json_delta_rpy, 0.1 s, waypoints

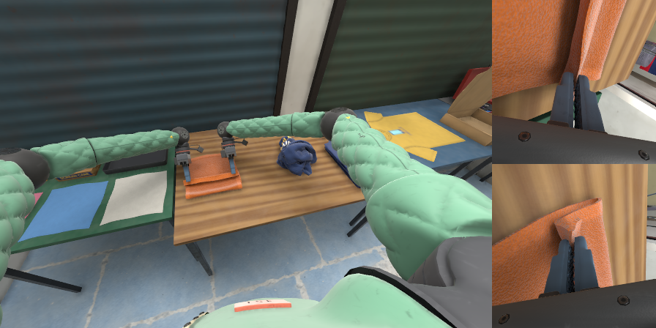R 726 -102 841, -71 0 -71, -71 0 71, 4. L 729 118 842, -70 -1 -71, -71 0 70, 4. Base. Head -14 46. Camera 147 -20 1506, 67 -17 -72, -25 -97 0

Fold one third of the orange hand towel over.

{"right": {"position": {"x": 3.2, "y": 0.0, "z": -15.6}, "rotation": {"roll": -0.1, "pitch": 0.1, "yaw": 0.0}, "grip": 0.00}, "left": {"position": {"x": 2.4, "y": 0.4, "z": -15.4}, "rotation": {"roll": 0.0, "pitch": 0.1, "yaw": 0.0}, "grip": 0.03}, "base": {"forward": 0.1, "left": 0.0, "turn_left": 0.0}, "head": {"pan": -0.6, "tilt": 0.0}}
